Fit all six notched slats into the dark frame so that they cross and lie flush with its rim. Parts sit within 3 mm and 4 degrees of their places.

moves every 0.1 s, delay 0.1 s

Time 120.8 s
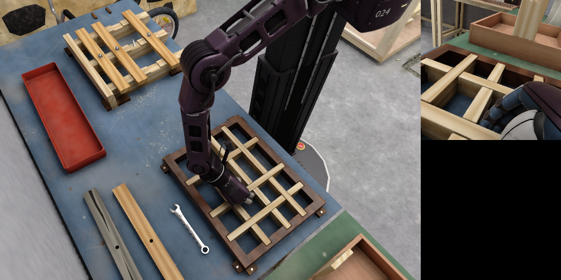C557 R527713342539588528557501418015t513524605i520551606m505552605r491536547l482535543e498613366

R501490499t500491500i500512500m500510500r500499504l501498502
R501483500t500494500i500511500r500499503l500499504
R502476501i500506500r500498506l500499503
R504468504t500500499i500501500l500500502
R506464508i500499500r500499504l500500501
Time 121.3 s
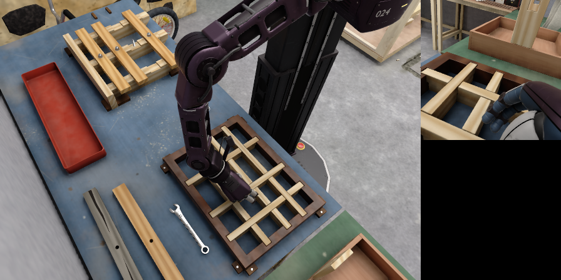C557 R527706342539588528557501418034t512516605i520564605m505562605r491535551l482533546e495605365

R510462515l500500501
R513463520i500499500l500500501
R514467521r500500501l501500501
R513471520l501500501
R510480515l501500501
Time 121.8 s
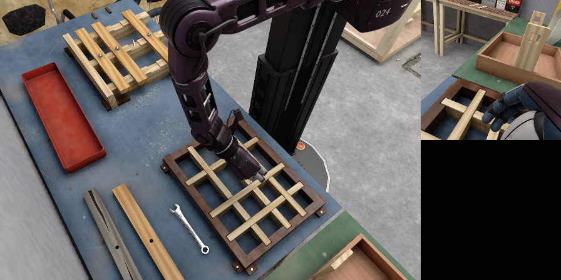C557 R532687350538588528557501418034t513516604i520562605m505563605r491534555l482533548e491585364

R507488509l500500501
R504494504l500500502
hold
hold
hold
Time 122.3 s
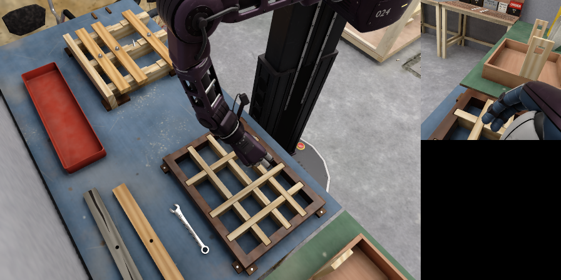C557 R535681355539588528557501418033t513516604i520562605m505563605r491534555l482533550e492579363

hold
hold
R501501499
hold
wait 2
R501500499
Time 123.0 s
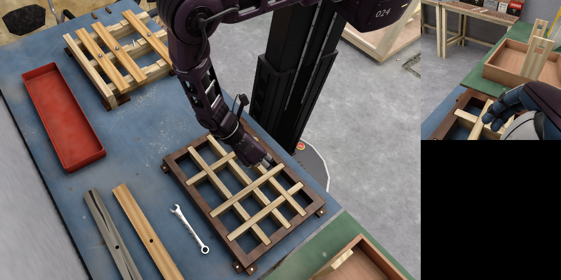C557 R535681355539588528557501418033t513516604i520562605m505563605r491534555l482533550e492579363

hold
hold
hold
hold
hold
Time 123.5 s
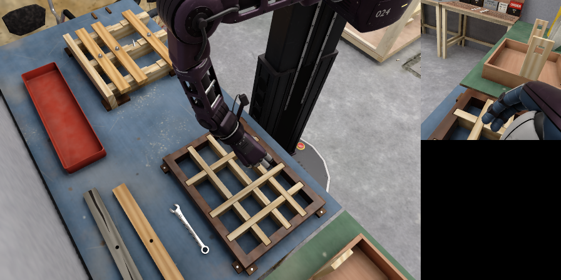C557 R535681355539588528557501418033t513516604i520562605m505563605r491534555l482533550e492579363

done
